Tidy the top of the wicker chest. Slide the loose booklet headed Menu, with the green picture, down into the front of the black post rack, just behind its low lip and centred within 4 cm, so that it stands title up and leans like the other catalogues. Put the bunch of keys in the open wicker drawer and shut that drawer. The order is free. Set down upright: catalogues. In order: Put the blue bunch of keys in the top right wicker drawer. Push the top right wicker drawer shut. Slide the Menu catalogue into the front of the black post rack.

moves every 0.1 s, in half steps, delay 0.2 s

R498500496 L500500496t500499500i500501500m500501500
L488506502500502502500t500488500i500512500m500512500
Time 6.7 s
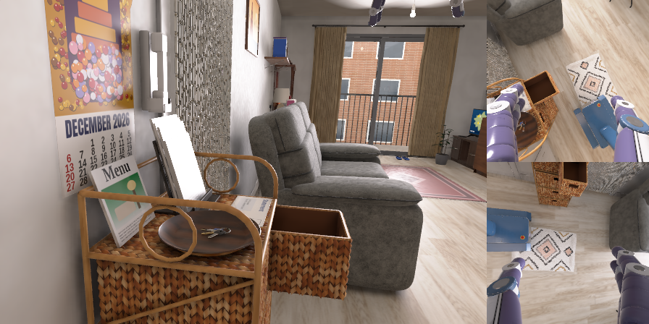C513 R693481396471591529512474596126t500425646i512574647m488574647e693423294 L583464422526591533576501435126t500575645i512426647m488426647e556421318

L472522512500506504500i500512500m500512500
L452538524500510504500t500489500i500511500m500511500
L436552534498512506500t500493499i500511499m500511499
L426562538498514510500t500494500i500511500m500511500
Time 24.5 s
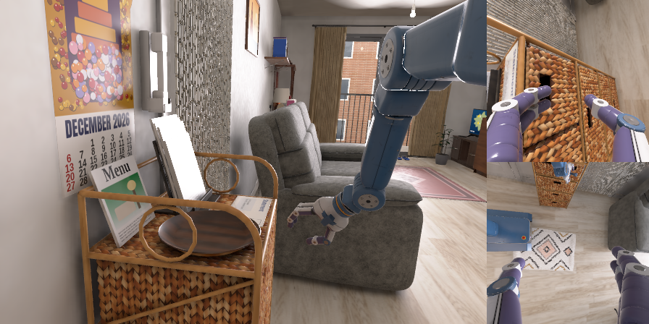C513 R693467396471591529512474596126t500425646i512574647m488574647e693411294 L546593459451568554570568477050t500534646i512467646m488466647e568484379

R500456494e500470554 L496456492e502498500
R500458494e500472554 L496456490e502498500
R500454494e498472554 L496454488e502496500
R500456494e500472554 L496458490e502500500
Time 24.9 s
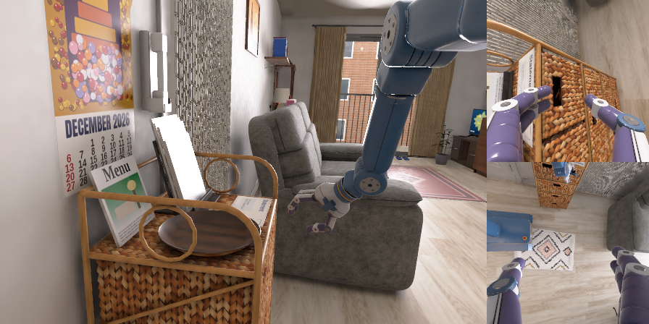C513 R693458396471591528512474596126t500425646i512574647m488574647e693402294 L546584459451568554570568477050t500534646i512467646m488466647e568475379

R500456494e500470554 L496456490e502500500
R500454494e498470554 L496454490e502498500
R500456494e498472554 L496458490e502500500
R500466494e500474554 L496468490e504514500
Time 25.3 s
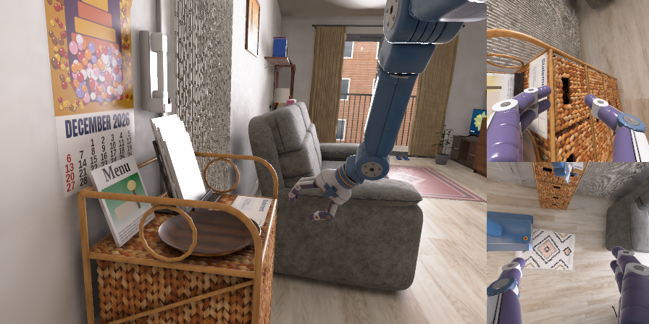C513 R693450396470591528512475596126t500425646i512574647m488574647e693394294 L546576459451568554570568477050t500534646i512467646m488466647e568466379

R500480494e500488554 L496484490
hold
R500494496500500500500
hold
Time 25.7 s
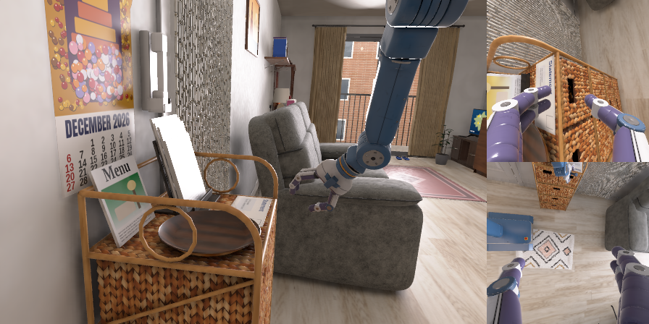C513 R693446396471591528512474596126t500425646i512574647m488574647e693388294 L545572459451569554570568477050t500534646i512467646m488466647e568463379

hold
L476482488500498498500t500504500i500496500m500497500
L452472486498496496500t500516500i500484500m500485500
L428460484496494492500t500527500i500473500m500474500
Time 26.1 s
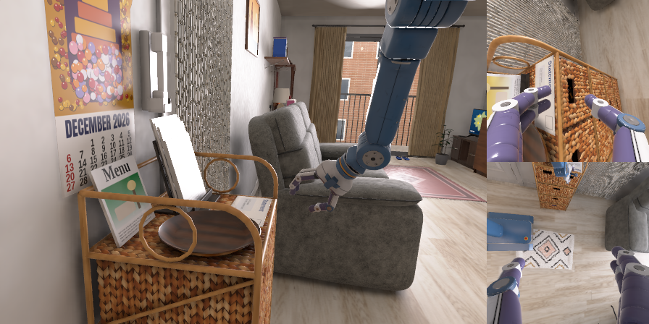C513 R693446396470591528512474596126t500425646i512574647m488574647e693388294 L544571459451569554570567477051t500535646i512467646m488466647e567461379

L412454482494494490500t500534500i500465500m500466500
L402448480494492490500t500524500i500477500m500477500
L398446478494492490500t500513500i500488500m500488500
L398446478492492490500t500506499i500493499m500493499
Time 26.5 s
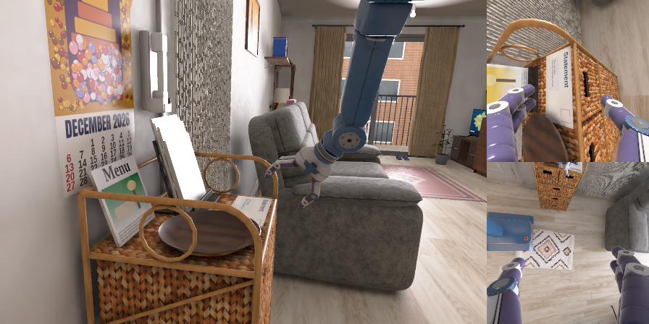C513 R693446396470591528512474596126t500425646i512574647m488574647e693388294 L528563457454574549576561478119t500569646i512433647m488433648e553451378

L400448478492492490500t500505499
R500498494 L402446478494492488500t500503499
L402448474496492486500t500501500
L404450470500494484500
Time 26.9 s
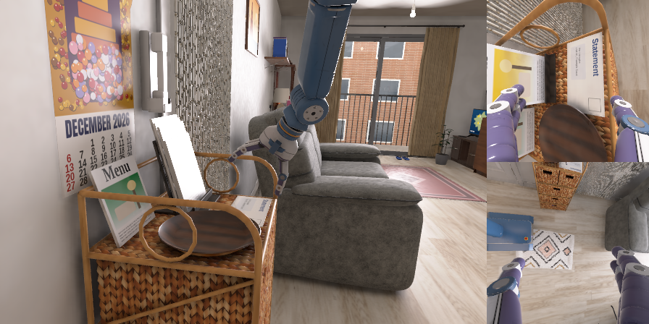C513 R693446396470591528512475596126t500425646i512574647m488574647e693388294 L507552456459581543582553479126t500576645i512426646m488426647e534443372

L404450466504498482500
L408452462510500478500
L412454456516502474500
L426460452520506472500
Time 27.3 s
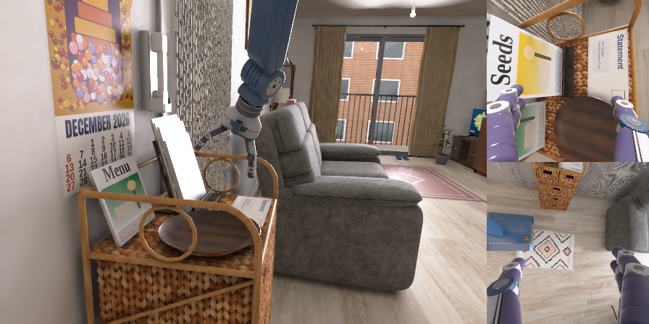C513 R693446396470591528512475596126t500425646i512574647m488574647e693388294 L488543452471585545590540482126t500575646i512426646m488426647e513439360

L438466452520508472500
L444468452522508472500
L446468450522506474500
L436468440520504474500
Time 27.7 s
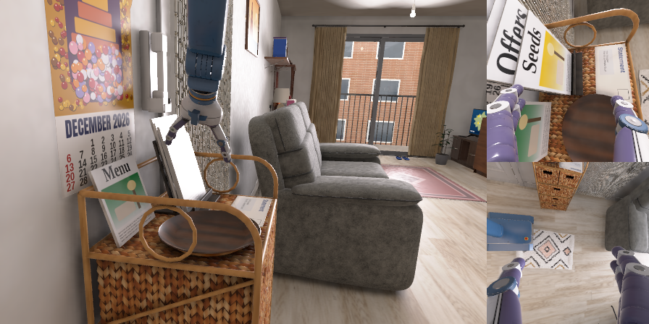C513 R693446396470591528512475596126t500425646i512574647m488574647e693388294 L473536446492581559596522482126t500575646i512426646m488426647e494444341

L426466432516504472500
L426472430510504474500
L432480434508502480500
L450490448
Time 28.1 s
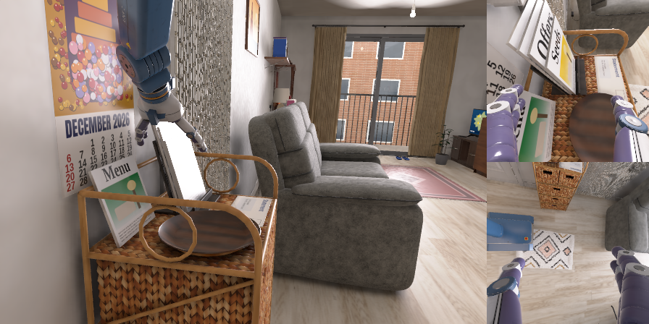C513 R693446396470591528512474596126t500425646i512574647m488574647e693388294 L457533437509573567598505481126t500575646i512426646m488426647e485455328

L468496464
L490496478
L504492484500498500500
hold
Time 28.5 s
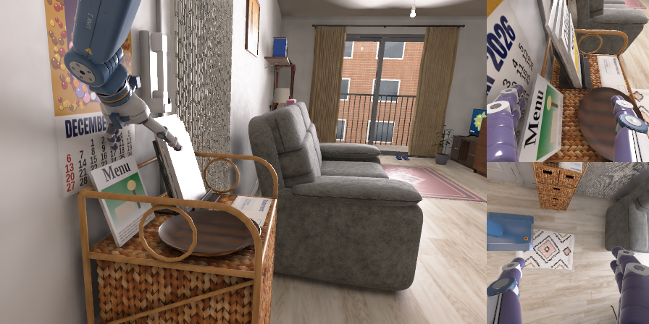C513 R693446396470591528512475596126t500425646i512574647m488574647e693388294 L448534432513572569598501481126t500575646i512426646m488426647e485458331

hold
L506486482
hold
L504494480
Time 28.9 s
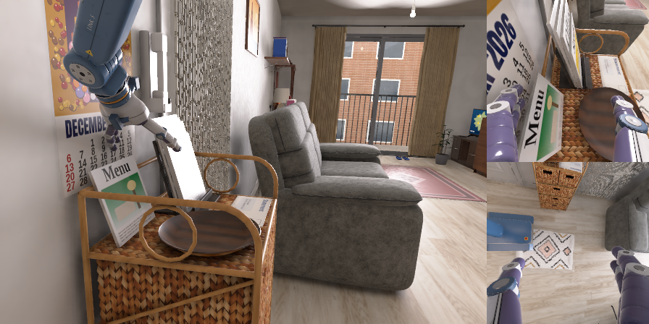C513 R693446396471591528512474596126t500425646i512574647m488574647e693388294 L448534432513571569598501481126t500575646i512426646m488426647e485457331

L500506476
L496516474
L496520474
L498520478502498502500
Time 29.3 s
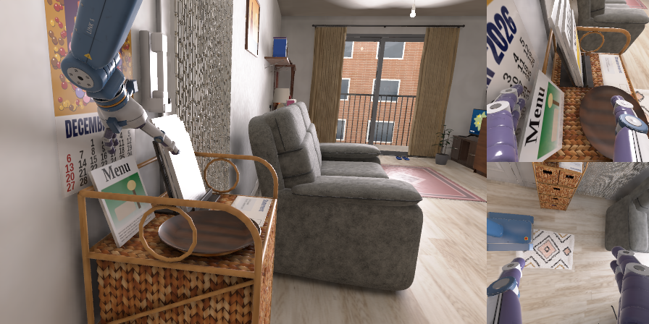C513 R693446396470591528512474596126t500425646i512574647m488574647e693388294 L446537431513571569598501482126t500575646i512426646m488426647e486459332

L502518482
L504516484
L506514486
L506508488
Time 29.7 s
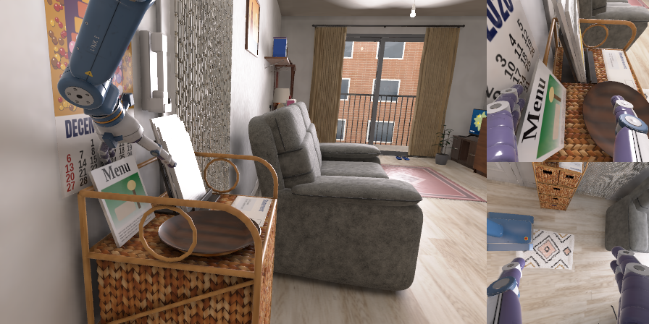C513 R693446396471591528512474596126t500425646i512574647m488574647e693388294 L445544429512571569598501482126t500575646i512426646m488426646e487461336

L504498488
hold
hold
hold
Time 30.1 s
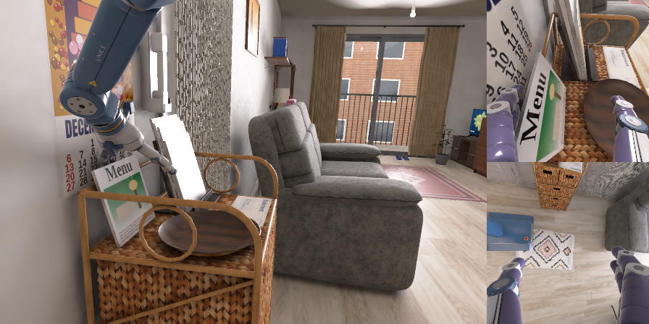C513 R693446396471591528512475596126t500425646i512574647m488574647e693388294 L445546429512571569598501482126t500575646i512426646m488426646e488462337

hold
hold
L504488488
hold
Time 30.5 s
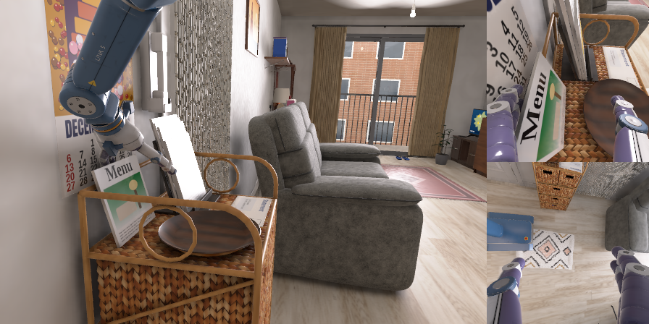C513 R693446396470591528512474596126t500425646i512574647m488574647e693388294 L445546429512571569598501482126t500575646i512426646m488426646e488462337

hold
hold
Lt500504497i500503500m500503500
Lt500494502i500515505m500516505
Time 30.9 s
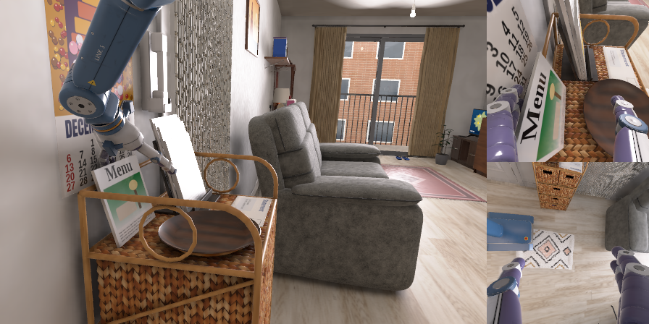C513 R693446396471591528512474596126t500425646i512574647m488574647e693388294 L445546429512571569598501482126t500575646i512426646m488426646e488462337

Lt500476507i500519505m500519505
Li500519504m500519504
Lt500476506i500519503m500519503
Lt500475503i500519502m500519502
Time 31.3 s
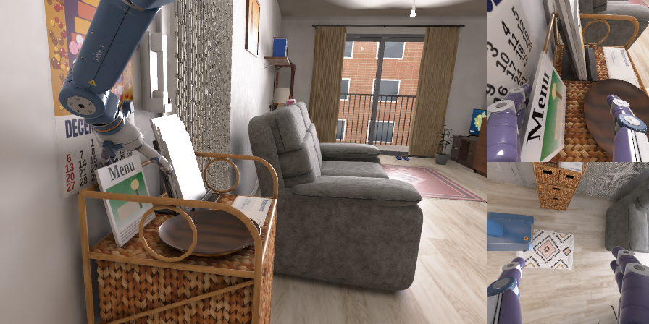C513 R693446396471591528512474596126t500425646i512574647m488574647e693388294 L445546429512571569598501482098t500558651i512443651m488443651e488462337

Lt500475502i500519501m500519501
Lt500478500i500519500m500519500
Lt500484498i500519498m500519498
Lt500488497i500519497m500519497
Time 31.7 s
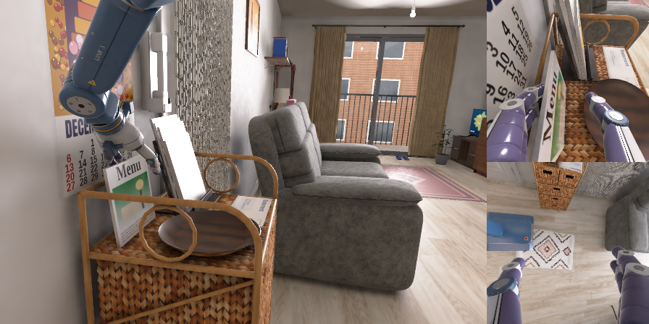C513 R693446396471591528512475596126t500425646i512574647m488574647e693388294 L445546429512571569598501482048t500530654i512465653m488465653e488462337

Lt500490496i500518496m500518496
Lt500490496i500518495m500518495
Lt500491495i500516494m500516494
Lt500491495i500512495m500512495
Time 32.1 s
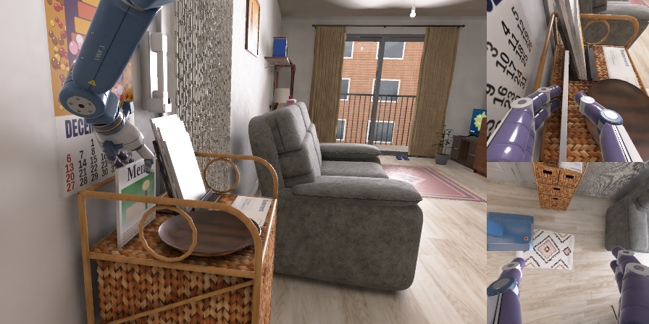C513 R693446396471591528512474596126t500425646i512574647m488574647e693388294 L445546429512571569598501482012t500516650i512487649m488487649e488462337

Lt500492494i500502498m500505496
Lt500490494i500509494m500510494
Lt500487493i500511494m500512494
Lt500482490
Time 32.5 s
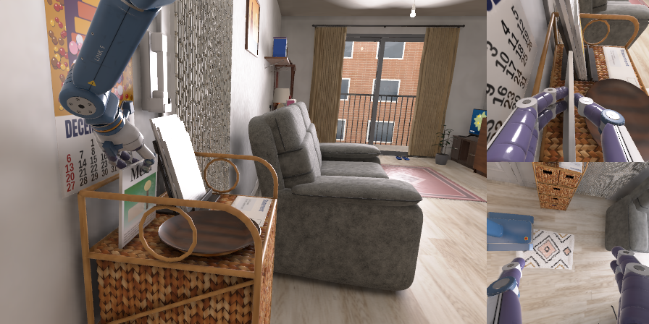C513 R693446396471591528512475596126t500425646i512574647m488574647e693388294 L445546429512571569598501482003t500513646i512493645m488493645e488462337

Lt500477488
Lt500476487
hold
hold
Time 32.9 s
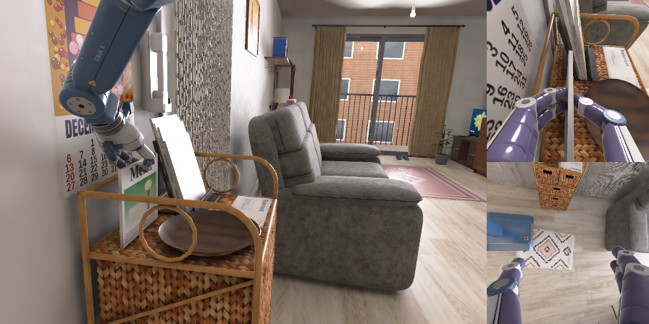C513 R693446396471591528512475596126t500425646i512574647m488574647e693388294 L445546429512571569598501482001t500512646i512493645m488494645e488462337

hold
hold
Lt500495498i500501500m500502500
Lt500486493i500508497m500509496
Lt500477488i500516493m500516492
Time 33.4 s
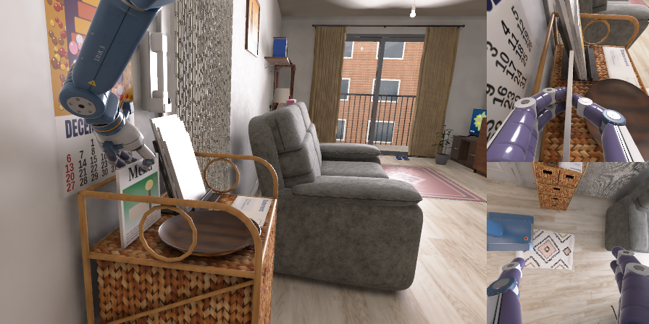C513 R693446396471591528512475596126t500425646i512574647m488574647e693388294 L445546429512571569598501482001t500511645i512493645m488493646e488462337

Lt500475486i500518491m500519490
L506482488500502500500m500518491
L508464490500508500500
L512448492500516500500
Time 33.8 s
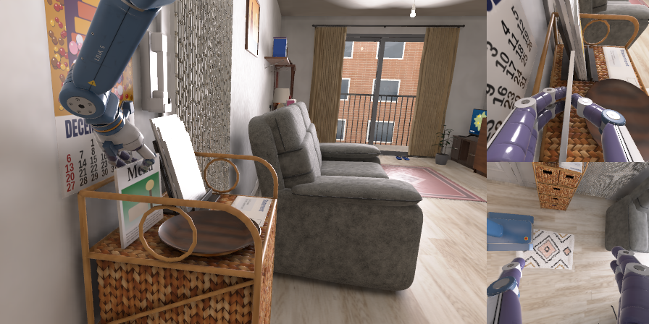C513 R693446396471591528512475596126t500425646i512574647m488574647e693388294 L445546429512571569598501482001t500511645i512492645m488492646e488462337

L524442490500522502500
L542452488500528502500
L556464486502532504500
L566474484502534504500
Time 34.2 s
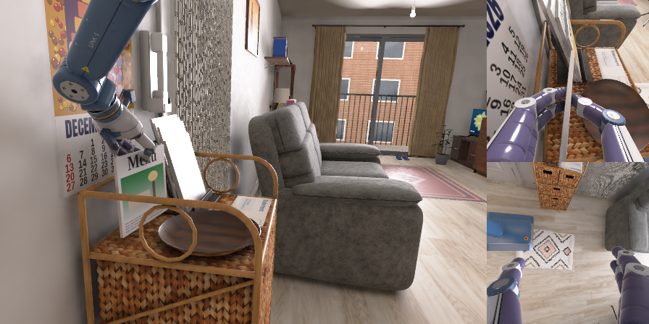C513 R693446396471591528512475596126t500425646i512574647m488574647e693388294 L448539430521571567595502469001t500511645i512493645m488492646e488460336

L574478486502534504500
L574480498504530504500
L572480526504514506500
L562484552504494508500
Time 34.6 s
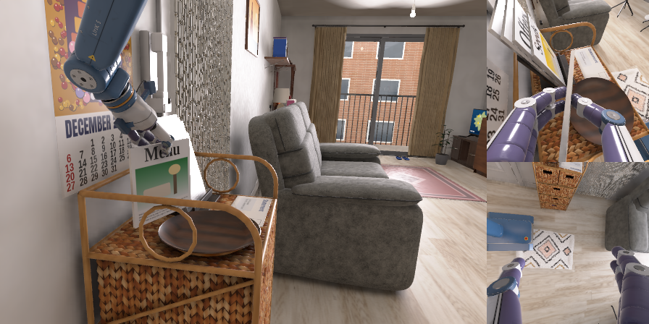C513 R693446396471591528512475596126t500425646i512574647m488574647e693388294 L462536430535571561584505447001t500511645i512492645m488492646e487457335

L548488566502478508500
L536492574502468508500
L530494578504464508500
L528496576504466508500
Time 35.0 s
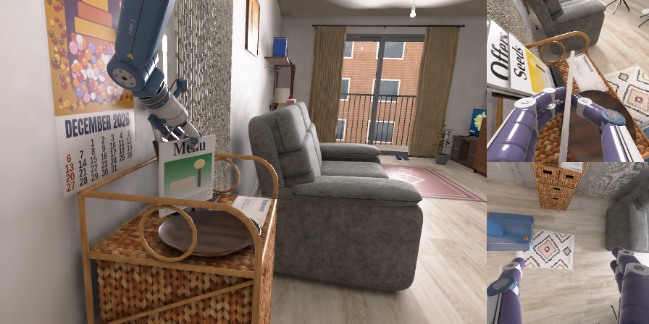C513 R693446396471591528512474596126t500425646i512574647m488574647e693388294 L473535445527571565587511452001t500511645i512493645m488493646e493451344

L530496576504466508500
L528496570504468508500
L524494554504474506500
L516494532504482504500
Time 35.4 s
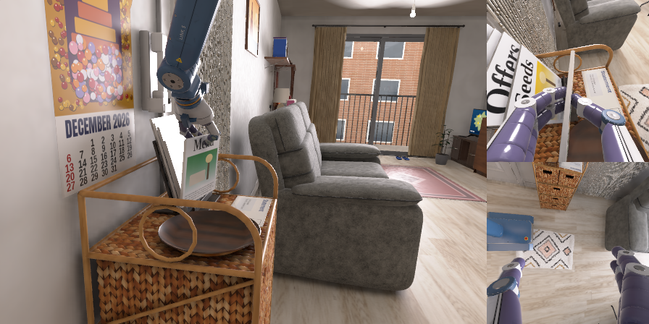C513 R693446396471591528512475596126t500425646i512574647m488574647e693388294 L479535463507571570595517474001t500511645i512492645m488493646e506450357

L504494508
hold
L496494486
hold
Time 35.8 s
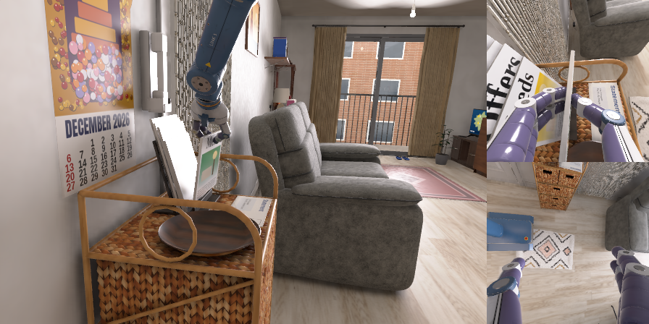C513 R693446396470591528512475596126t500425646i512574647m488574647e693388294 L482535471499570572597519483001t500511645i512492645m488493646e511451362

L494496490500498502500
L484504498500494506500
L478512502502490508500
L480518500502490506500
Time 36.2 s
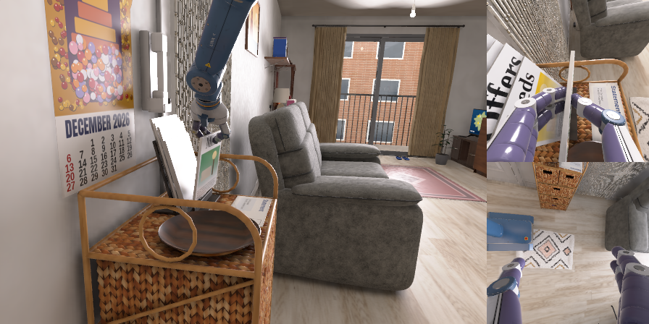C513 R693446396471591528512475596126t500425646i512574647m488574647e693388294 L481536472498570572597519484001t500511645i512492645m488493646e512453363

L488518494500492504500
L496518488
L502516484502498500500
L506516482
